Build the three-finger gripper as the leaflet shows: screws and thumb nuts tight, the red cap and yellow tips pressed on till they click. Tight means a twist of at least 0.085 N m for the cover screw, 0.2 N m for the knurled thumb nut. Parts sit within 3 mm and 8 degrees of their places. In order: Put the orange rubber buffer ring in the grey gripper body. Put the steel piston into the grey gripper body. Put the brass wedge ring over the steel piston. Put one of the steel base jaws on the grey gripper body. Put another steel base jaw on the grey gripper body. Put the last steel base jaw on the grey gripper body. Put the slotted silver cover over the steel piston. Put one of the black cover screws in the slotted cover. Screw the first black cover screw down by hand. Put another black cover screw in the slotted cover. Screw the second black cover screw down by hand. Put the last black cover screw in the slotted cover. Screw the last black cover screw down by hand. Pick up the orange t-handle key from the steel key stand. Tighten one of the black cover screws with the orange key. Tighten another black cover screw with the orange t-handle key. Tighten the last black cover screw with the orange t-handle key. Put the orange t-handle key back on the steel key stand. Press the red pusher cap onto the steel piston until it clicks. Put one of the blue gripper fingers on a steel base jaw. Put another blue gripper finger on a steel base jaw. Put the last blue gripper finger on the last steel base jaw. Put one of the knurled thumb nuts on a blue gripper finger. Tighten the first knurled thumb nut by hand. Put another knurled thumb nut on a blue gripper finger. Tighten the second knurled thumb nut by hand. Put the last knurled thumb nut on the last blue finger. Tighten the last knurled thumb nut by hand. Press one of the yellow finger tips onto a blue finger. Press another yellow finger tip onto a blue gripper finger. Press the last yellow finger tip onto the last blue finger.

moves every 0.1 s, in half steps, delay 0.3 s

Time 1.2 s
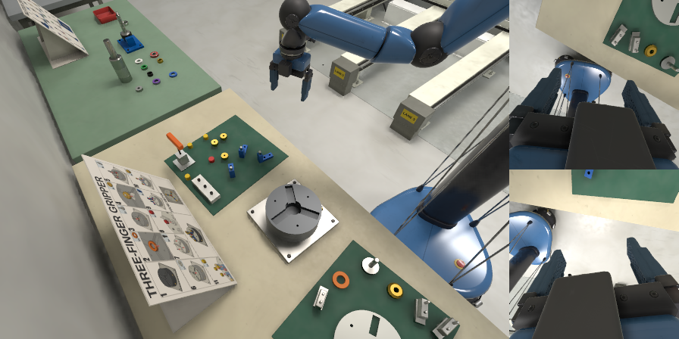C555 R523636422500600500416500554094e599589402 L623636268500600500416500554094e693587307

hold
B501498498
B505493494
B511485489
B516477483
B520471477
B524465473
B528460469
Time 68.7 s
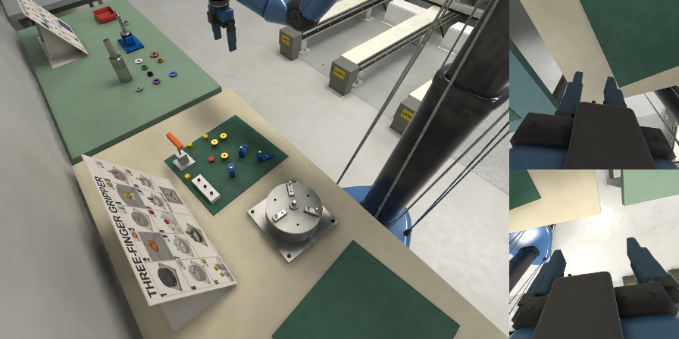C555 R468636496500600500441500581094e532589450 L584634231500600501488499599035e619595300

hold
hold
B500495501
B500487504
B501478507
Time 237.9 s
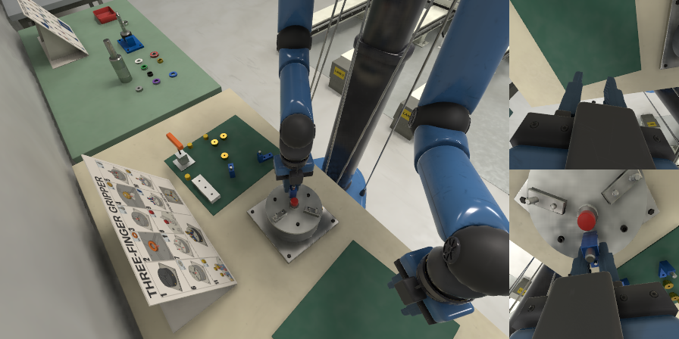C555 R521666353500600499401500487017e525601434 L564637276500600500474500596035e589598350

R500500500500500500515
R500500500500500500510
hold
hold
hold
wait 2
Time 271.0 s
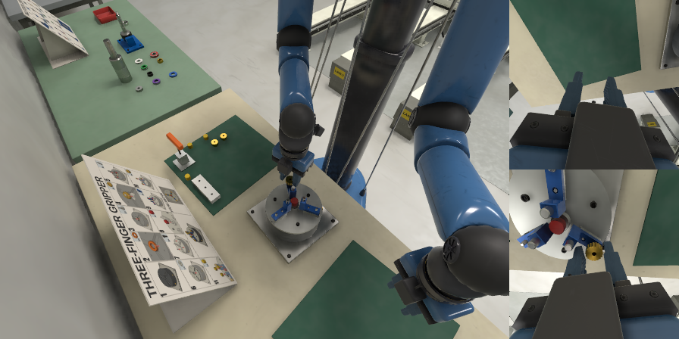C555 R520660357500600500410500543030e525602436 L564637276500600500474500596035e589598350

R500500500500392500500
R500500500500392500500
R500498500498392499500
R500498500498390499500
R499500502500390500500
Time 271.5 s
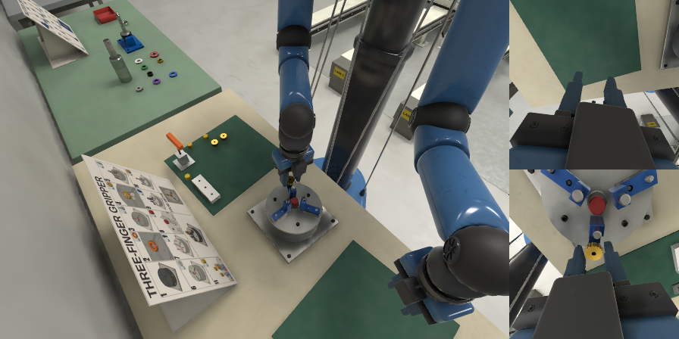C555 R520660357500600500412500452030e525602436 L564637276500600500474500596035e589598350

R499500502500392500500
R500500500500392500500
R502500501499392502500
R502498501497392501500
R500498500500392500500
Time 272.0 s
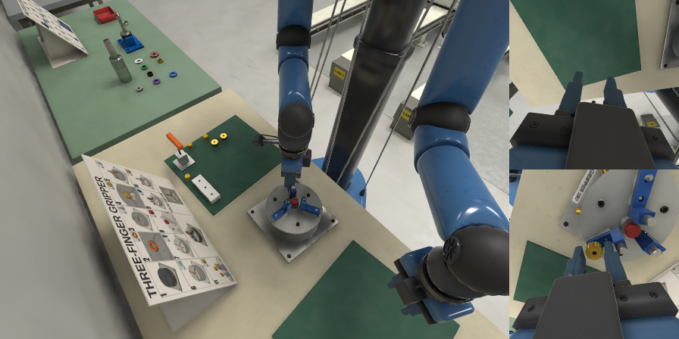C555 R520660357501600500497500400030e525602437 L564637276500600500474500596035e589598350

R500500500500392500500
R500500500500400500485
R499500502500438500500
R501500503500486500500
R502500501500544500500
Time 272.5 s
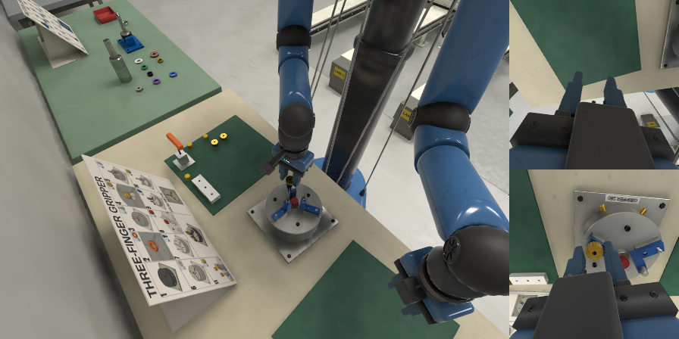C555 R520660357500600500590500455030e525602436 L564637276500600500474500596035e589598350

R502500501500588500500
R500500500500604500500
R500500500500608500500
R500500500500608500500
R500500500500610500500
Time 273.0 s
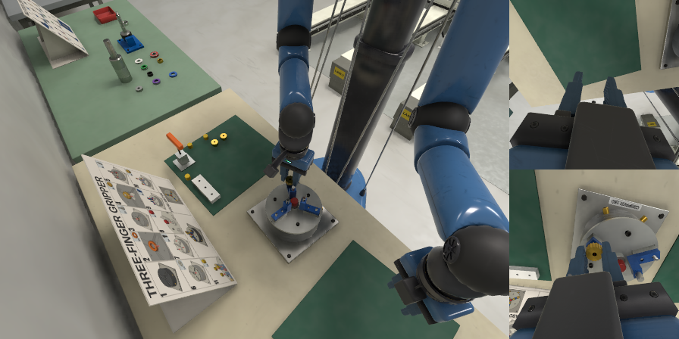C555 R520660357500600500581500441024e525602437 L564637276500600500474500596035e589598350

R500500500500610500500
R499500502500608500500
R499500502500608500500
R499500502500608500500
R499500502500608500500
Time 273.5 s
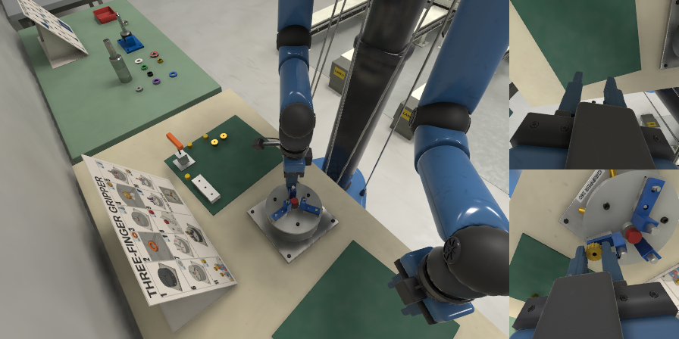C555 R520660357500600500479500402024e525602437 L564637276500600500474500596035e589598350

R499500502500608500500
R499500502502608501500
R500500500502608501500
R500500500500608500500
R499500502500610500500
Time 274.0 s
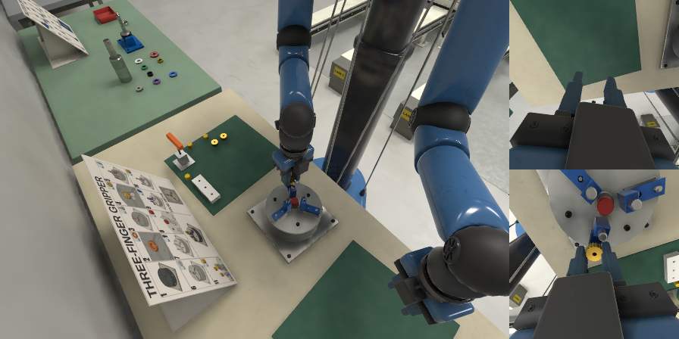C555 R520660357500600499409500458024e525602437 L564637276500600500474500596035e589598350

R499500502500608500500
R500500500500608500500
R502500501500610500500
R502500501501608498500
R500500500501608498500
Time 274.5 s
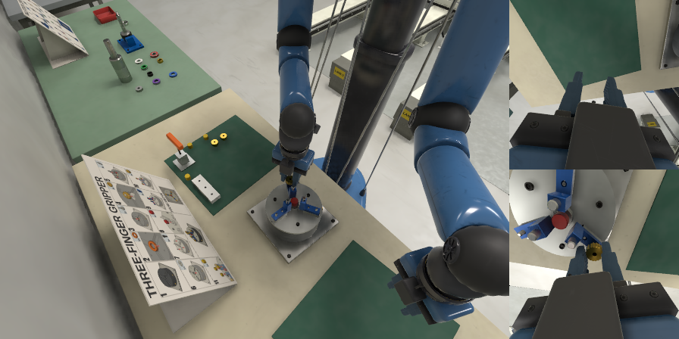C555 R520660357500600500418500557024e525602437 L564637276500600500474500596035e589598350

R500500500500610500500
R500500500502608501500
R500500500500608500500
R500500500500608500500
R500500500500608500500
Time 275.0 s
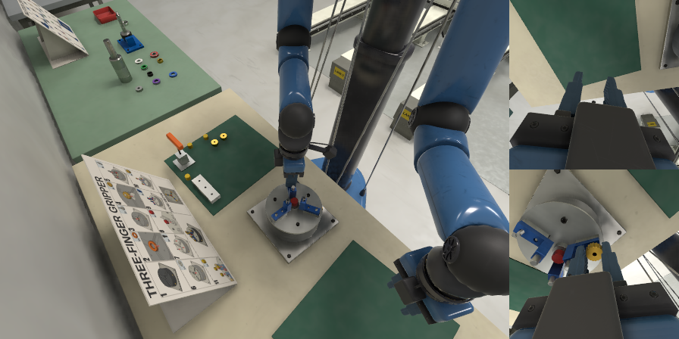C555 R520660357500600500509500600024e525602437 L564637276500600500474500596035e589598350

R501500498500608500500
R501500498500602500500
R501500498500562500500
R500498500500520500500
hold
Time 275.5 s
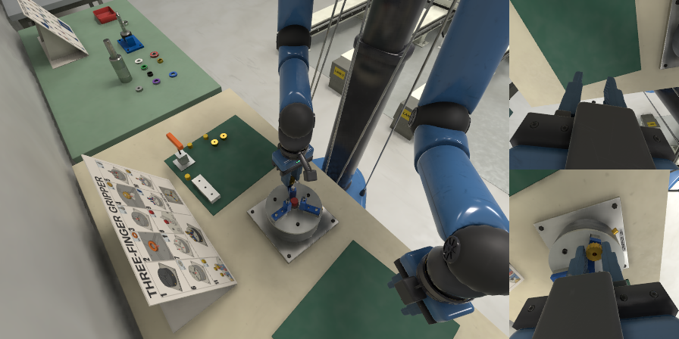C555 R520660357500600500590500543024e525602437 L564637276500600500474500596035e589598350

hold
R500500500500500500515
R500500500500500500506
hold
hold
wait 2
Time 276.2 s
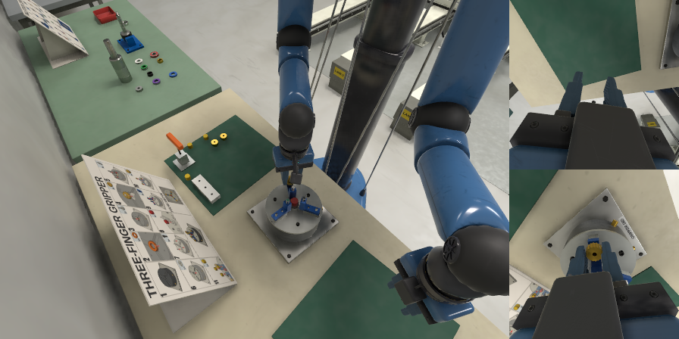C555 R520660357500600500599500517024e525602437 L564637276500600500474500596035e589598350

R500498500500476500500
R500498500500432500500
R500500500500402500500
R500500500500392500500
R500500500500392500500
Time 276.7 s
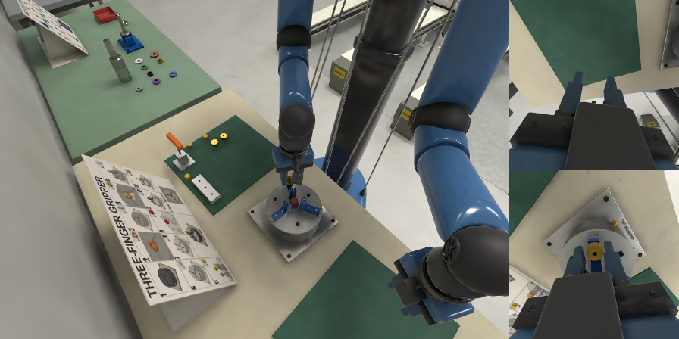C555 R520660357500600500597500524030e525602436 L564637276500600500474500596035e589598350

R500500500500392500500
R502500501500390500500
R501498503501392498500
R499498502501392498500
R500500500500392500500
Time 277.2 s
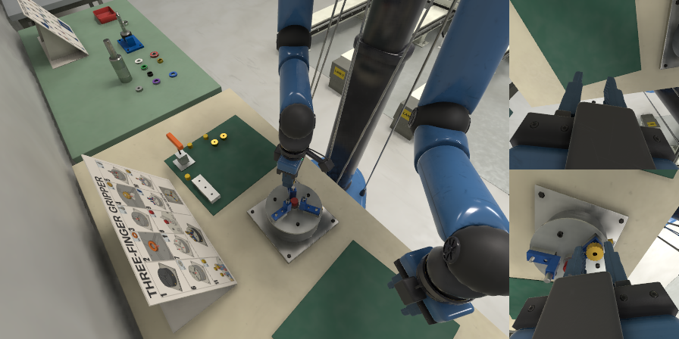C555 R520660357500600501532500595030e525602436 L564637276500600500474500596035e589598350

R500500500498392499500
R500500500500392500500
R500500500500392500500
R500498500500392500500
R500498500500390500500
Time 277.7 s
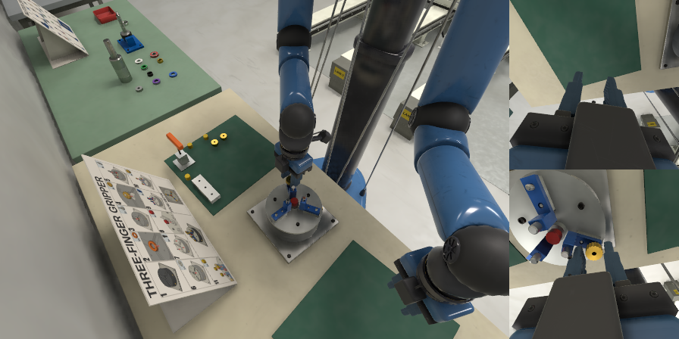C555 R520660357500600500427500568030e525602436 L564637276500600500474500596035e589598350

R500500500500390500500
R500500500498392499500
R500500500498392499500
R500500500500392500500
R499500502500392500500
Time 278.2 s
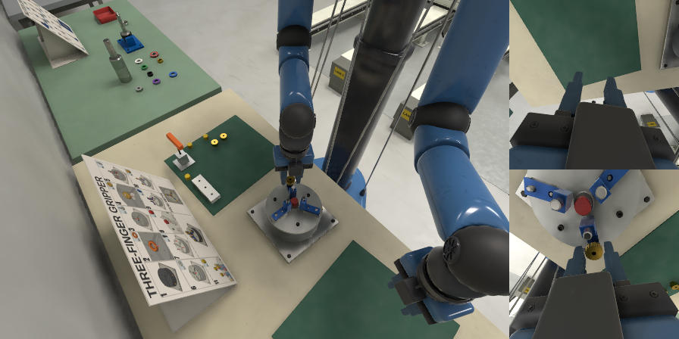C555 R520660357500600500402500481030e525602436 L564637276500600500474500596035e589598350

R500498500500392500500
R500500500499392502500
R500500500497392501500
R502500501500390500500
R502498501500392500500
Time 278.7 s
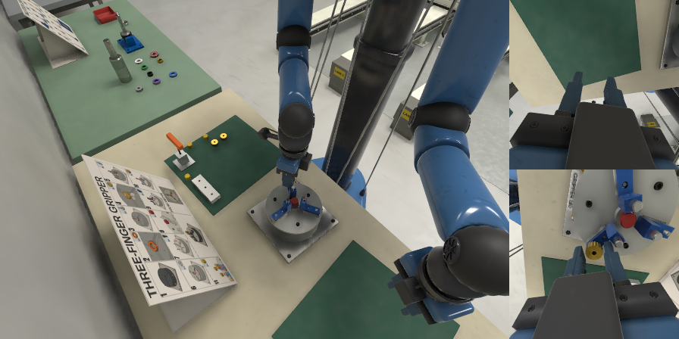C555 R520660357500600500467500406030e525602437 L564637276500600500474500596035e589598350

R500498500500392500500
R499500502500392500500
R499500502500392500500
R500500500500416500500
R500500500498460499500
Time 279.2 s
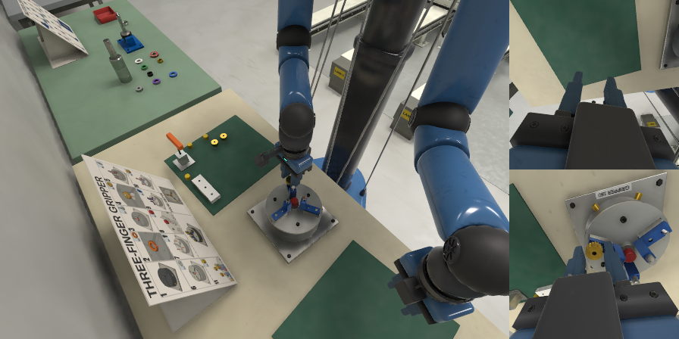C555 R520660357500600500565500424030e525602437 L564637276500600500474500596035e589598350

hold
R500498500500500500500
R500500500500500500485
hold
hold
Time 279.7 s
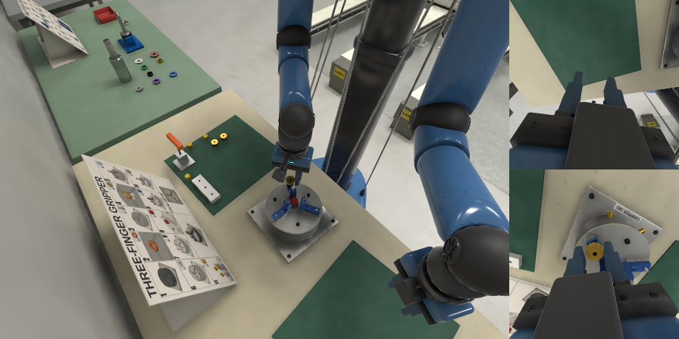C555 R520660357501600500596499473030e525602437 L564637276500600500474500596035e589598350

hold
hold
hold
R500500500500526500500
R500500500502570501500
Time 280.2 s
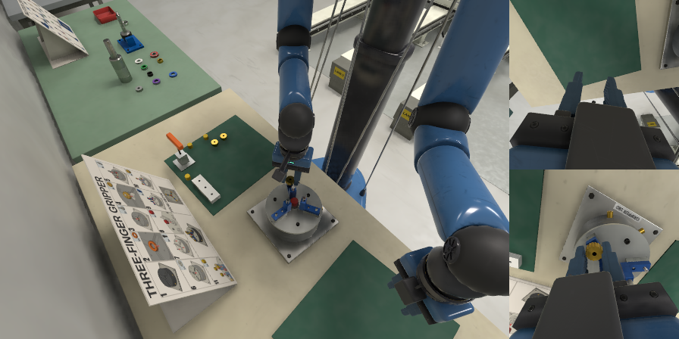C555 R520660357501600500596499473025e525602437 L564637276500600500474500596035e589598350

R500500500502598501500
R500500500500608500500
R500500500500608500500
R500500500500608500500
R500500500500608500500
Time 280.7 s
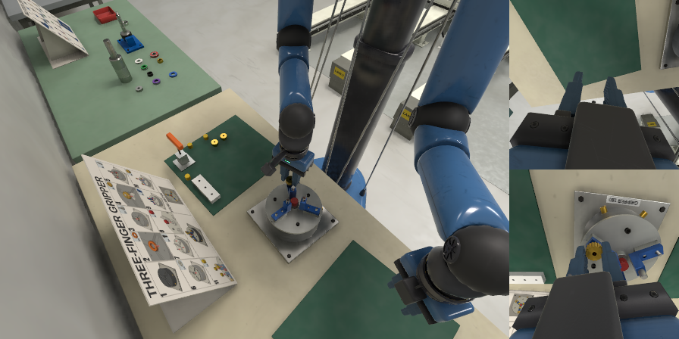C555 R520660357500600500575500433025e525602436 L564637276500600500474500596035e589598350

R500500500500608500500
R500500500500610500500
R500500500500610500500
R500500500500608500500
R500500500500608500500
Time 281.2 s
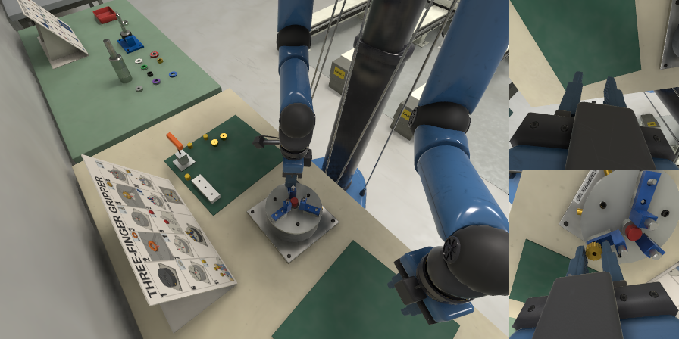C555 R520660357500600500480500402024e525602437 L564637276500600500474500596035e589598350

R500500500500608500500
R500498500500608500500
R499498502500608500500
R497498501500608500500
R500498500500608500500
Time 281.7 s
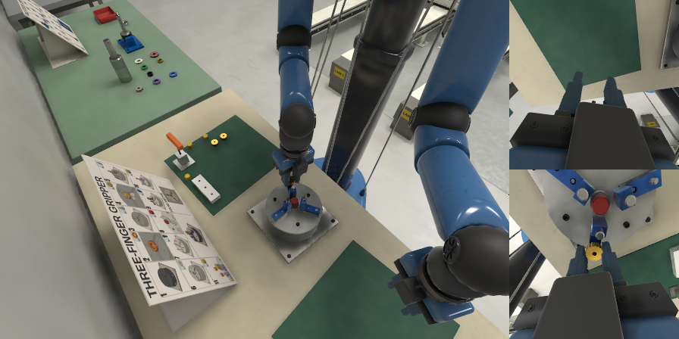C555 R520660357500600500403500478024e525602437 L564637276500600500474500596035e589598350

R500498500500610500500
R500498500500608500500
R500498500500608500500
R500498500500608500500
R500498500500610500500
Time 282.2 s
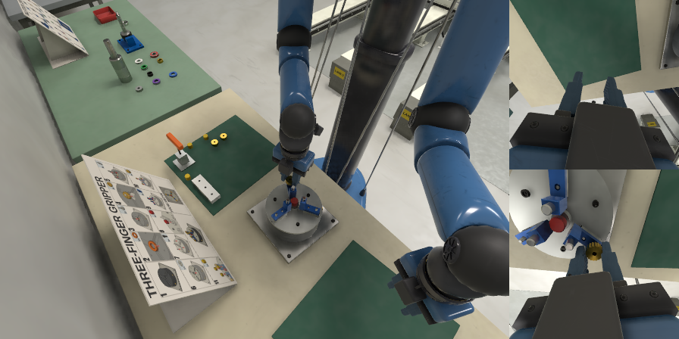C555 R520660357500600500424500565024e525602436 L564637276500600500474500596035e589598350

R500498500500610500500
R500498500500608500500
R500498500500608500500
R500498500500608500500
R500498500500610500500
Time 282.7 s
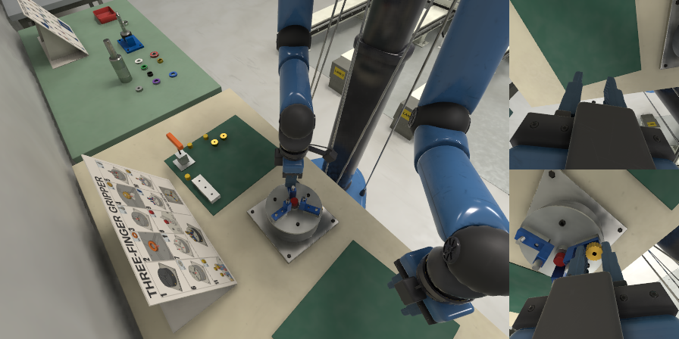C555 R520660357500600501519499598024e525602436 L564637276500600500474500596035e589598350

R500498500500610500500
R500498500500584500500
R500498500500538500500
hold
hold
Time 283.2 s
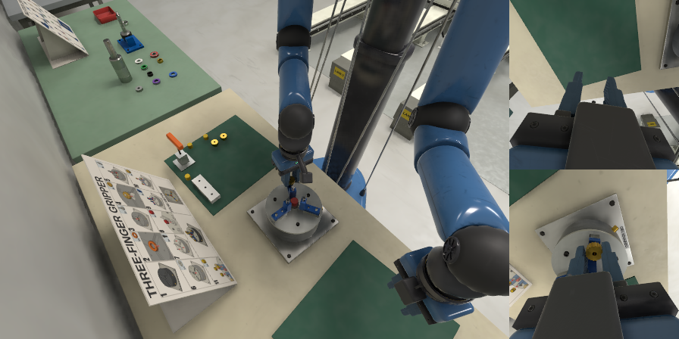C555 R520660357501600500594499533024e525602436 L564637276500600500474500596035e589598350

R500498500499500502515
R500498500499500502506
R499498502500500500500
hold
hold
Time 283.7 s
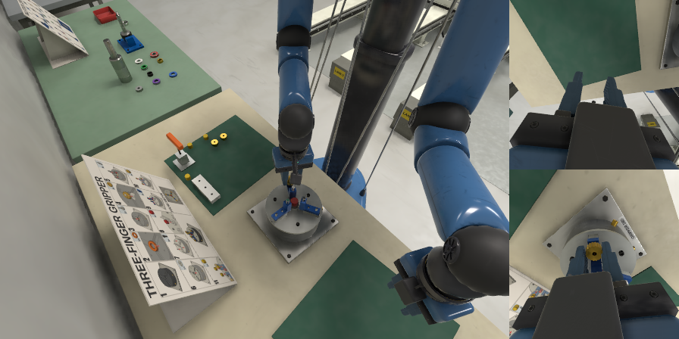C555 R520660357501600500599499517024e525602436 L564637276500600500474500596035e589598350

hold
R500500500500492500500
R500500500500454500500
R502500501500414500500
R502500501500396500500
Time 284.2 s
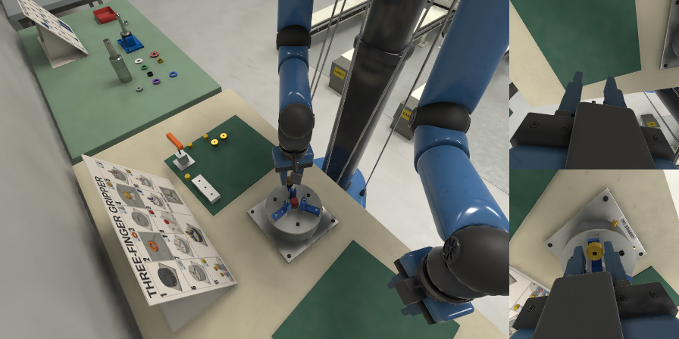C555 R520660357501600500599499517030e525602437 L564637276500600500474500596035e589598350

R500500500500392500500
R500498500500392500500
R500498500500390500500
R500500500500390500500
R500500500500392500500
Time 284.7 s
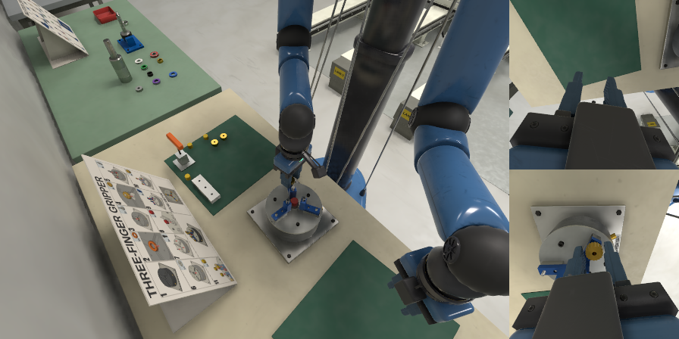C555 R520660357500600501560499580030e525602436 L564637276500600500474500596035e589598350

R500500500500392500500
R500500500501392498500
R499500502501392498500
R500498500498392499500
R500498500498392499500
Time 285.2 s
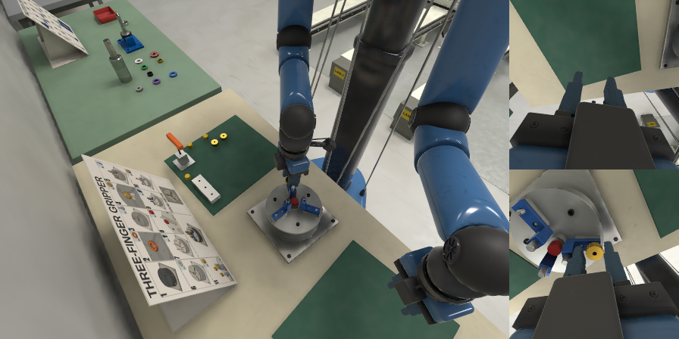C555 R520660357499600500461499592030e525602436 L564637276500600500474500596035e589598350

R500500500500392500500
R500500500499392502500
R500500500499392502500
R501500503500390500500
R502500501500392500500
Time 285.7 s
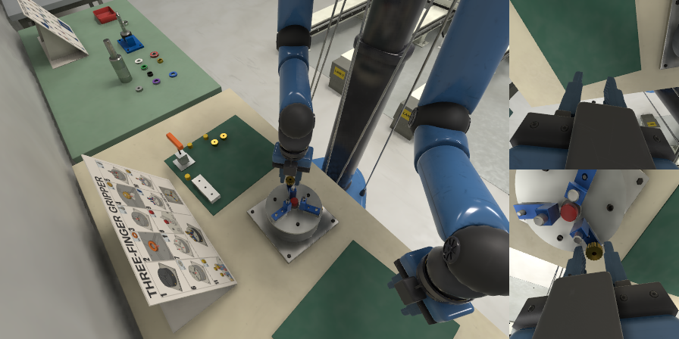C555 R520660357500600500401500513030e525602436 L564637276500600500474500596035e589598350

R500498500500392500500
R500498500500392500500
R500500500500392500500
R500500500500392500500
R500500500500392500500
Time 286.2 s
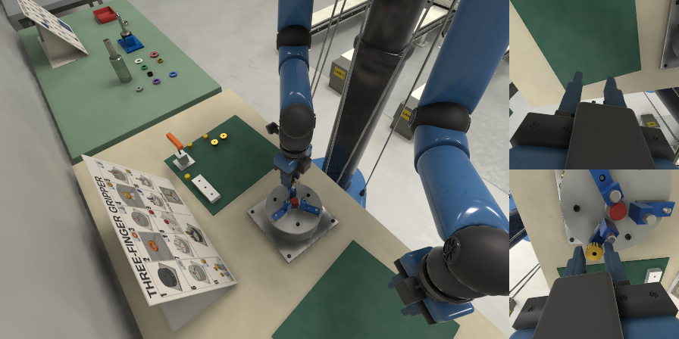C555 R520660357500600500439500421030e525602437 L564637276500600500474500596035e589598350

R500500500498392499500
R500498500498392499500
R499498502500392500500
R499500502500392500500
R500500500500398500500
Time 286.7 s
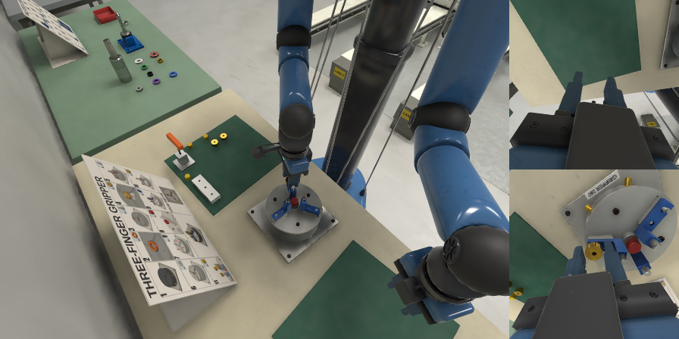C555 R520660357501600500538499407030e525602437 L564637276500600500474500596035e589598350

R500500500500438500500
R500500500498478499500
hold
R500498500500500500485
R500500500
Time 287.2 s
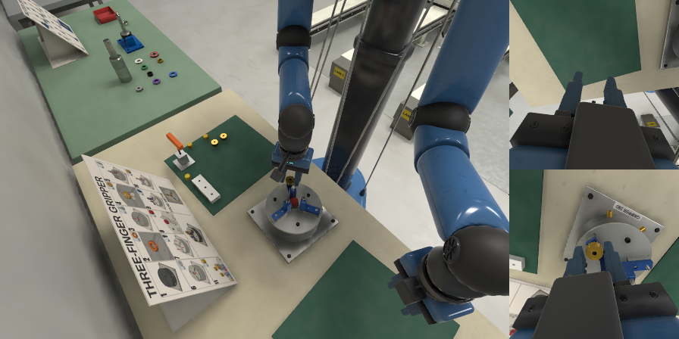C555 R520660357501600500596499472030e525602437 L564637276500600500474500596035e589598350

hold
hold
hold
hold
R499500502500508500500
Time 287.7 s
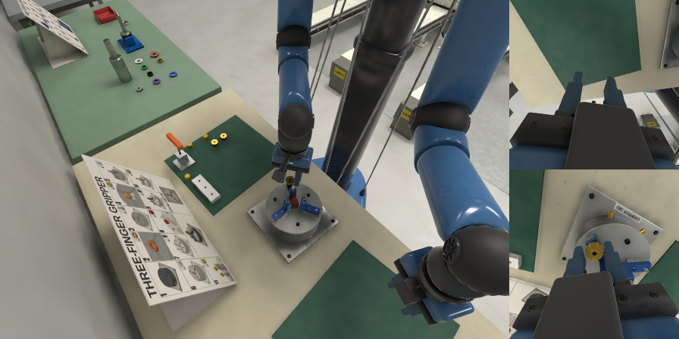C555 R520660357501600500596499473026e525602436 L564637276500600500474500596035e589598350

R499500502500548500500
R500500500500588500500
R500500500500604500500
R500500500500608500500
R500500500502608501500
